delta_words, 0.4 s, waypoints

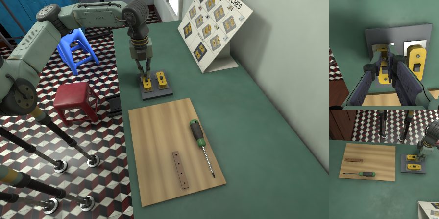R -96 497 561, 1 100 -1, 99 -1 14, 11. Camera 552, -2 81 59, 100 2 0

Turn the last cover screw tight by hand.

R left 2 down 1 ccw 18 open 1
